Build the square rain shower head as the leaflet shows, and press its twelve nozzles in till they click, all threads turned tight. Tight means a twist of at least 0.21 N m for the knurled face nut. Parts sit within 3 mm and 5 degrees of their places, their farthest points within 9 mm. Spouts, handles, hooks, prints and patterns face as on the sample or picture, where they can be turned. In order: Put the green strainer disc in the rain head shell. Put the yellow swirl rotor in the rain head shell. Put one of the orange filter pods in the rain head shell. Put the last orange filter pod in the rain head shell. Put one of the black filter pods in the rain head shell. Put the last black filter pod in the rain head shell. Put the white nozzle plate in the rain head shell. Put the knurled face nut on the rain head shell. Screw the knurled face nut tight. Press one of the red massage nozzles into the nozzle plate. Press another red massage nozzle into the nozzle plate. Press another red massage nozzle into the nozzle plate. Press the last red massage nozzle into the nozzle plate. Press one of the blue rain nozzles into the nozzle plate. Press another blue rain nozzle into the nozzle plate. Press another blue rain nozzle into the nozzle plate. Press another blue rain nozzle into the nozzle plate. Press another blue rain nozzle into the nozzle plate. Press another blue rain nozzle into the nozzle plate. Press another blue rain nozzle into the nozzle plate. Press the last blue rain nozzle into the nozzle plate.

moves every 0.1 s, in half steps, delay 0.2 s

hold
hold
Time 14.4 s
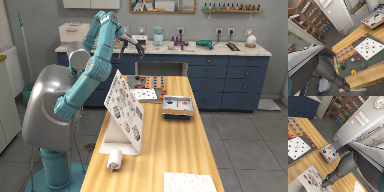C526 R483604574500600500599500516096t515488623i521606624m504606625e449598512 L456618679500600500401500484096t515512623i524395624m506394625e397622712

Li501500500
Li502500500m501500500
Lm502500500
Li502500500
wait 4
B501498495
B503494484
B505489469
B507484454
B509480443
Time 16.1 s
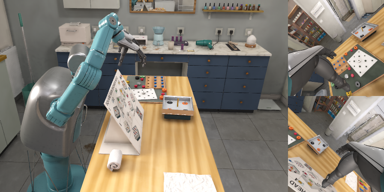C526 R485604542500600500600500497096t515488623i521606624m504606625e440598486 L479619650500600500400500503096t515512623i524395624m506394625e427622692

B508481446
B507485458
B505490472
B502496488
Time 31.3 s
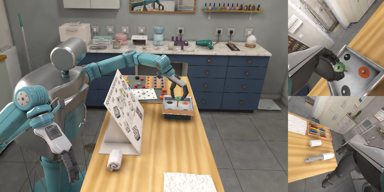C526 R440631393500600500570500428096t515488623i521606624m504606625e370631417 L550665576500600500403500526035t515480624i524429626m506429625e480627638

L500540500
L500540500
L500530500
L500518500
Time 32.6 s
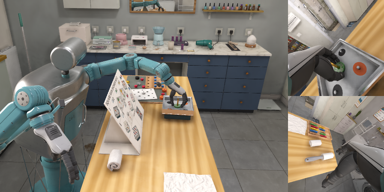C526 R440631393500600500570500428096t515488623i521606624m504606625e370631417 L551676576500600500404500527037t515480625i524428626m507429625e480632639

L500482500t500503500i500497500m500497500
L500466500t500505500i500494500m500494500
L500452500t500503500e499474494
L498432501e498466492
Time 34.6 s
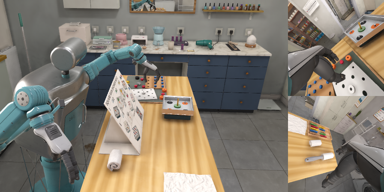C526 R440631393500600500570500428096t515488623i521606624m504606625e370632417 L511661631501600500400501497049t515486625i524421625m507421625e437639678

L438510588499462503500e429538508
L438508588501462502500e430536506
L436510589501462502500e434534501
L438510588501460502500e436532497
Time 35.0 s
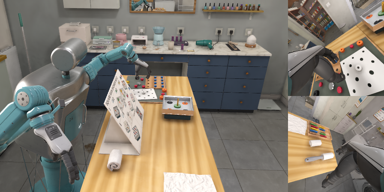C526 R440631393500600500570500428096t515488623i521606624m504606625e370632416 L498663650500600500405500470049t515486625i524421625m507421625e421647682

L439512587501460502500e429520497
L439516587500462500500e424512492
L440524585500462500500e420500488
L448534574501462502500e429492488
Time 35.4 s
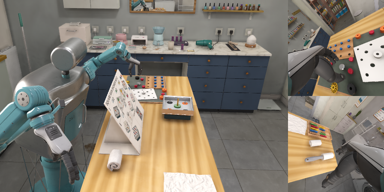C526 R440631393500600500570500428096t515488623i521606624m504606625e370632416 L485665669500600500417500444049t515486625i524421625m507421625e407654681

L457540559503464501500
L472542539502472499500
L485540522500484500500
L494528510
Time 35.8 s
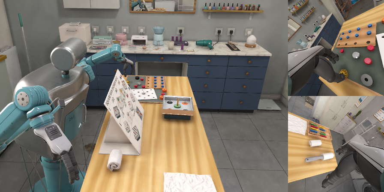C526 R440631393500600500570500428096t515488623i521606624m504606625e370632416 L473671684500600500436500423049t515486625i524421625m507421625e392654679

L498516504500498500500
L500508500
hold
hold
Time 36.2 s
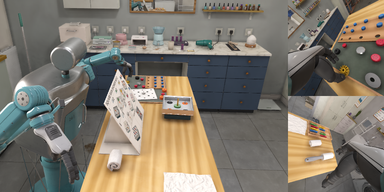C526 R440631393500600500570500428096t515488623i521606624m504606625e370632416 L471678688500600500442500419049t515486625i524421625m507421625e388654677

hold
L499508498
L496520498
L497528499
L500528500
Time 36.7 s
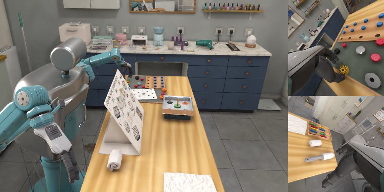C526 R440631393500600500570500428096t515488623i521606624m504606625e370632416 L471679687500600500442500419049t515486625i524421625m507421625e388655677

L500524500
L500518500e501506497
Le499508498
L500502500
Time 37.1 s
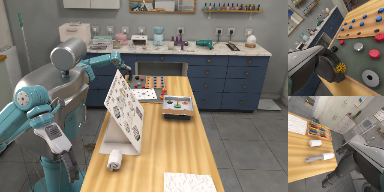C526 R440631393500600500570500428096t515488623i521606624m504606625e370632416 L471684687500600500442500419049t515486625i524421625m507421625e386655676

hold
Lt500497500i500502500m500503500
Lt500495500i500505500m500505500
Lt500495500m500505500
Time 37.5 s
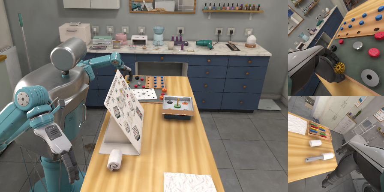C526 R440631393500600500570500428096t515488623i521606624m504606625e370632417 L471685687500600500442500419049t515486625i524421625m507421625e386656676

Lt500495500i500504500m500505500
Lt500495500i500504500m500505500
Lt500496500i500504500m500505500
Lt500500499i500504500m500502500
